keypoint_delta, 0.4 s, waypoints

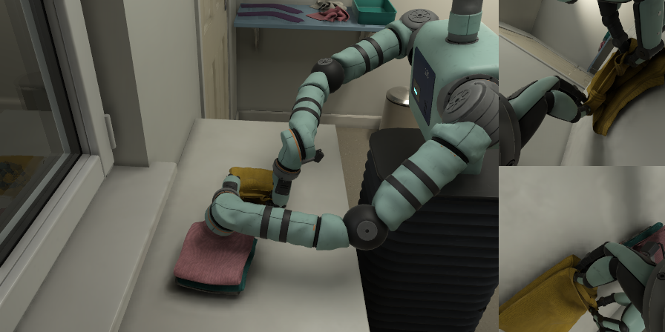R 64 702 847, -29 71 64, -10 64 -76, 1, tips 13 34 104, 17 47 105, 4 46 105. L -44 702 863, -13 81 57, -11 55 -82, 0, tips 13 -37 102, 18 -50 105, 3 -48 104. Base. Camera 1542, 1 58 82, 100 -1 0

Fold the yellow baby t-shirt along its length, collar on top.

R501500499501491510499507492t500492500i500506500m500507500 L500501499499504493501491511t499511502i500497500m500495501 B500500500
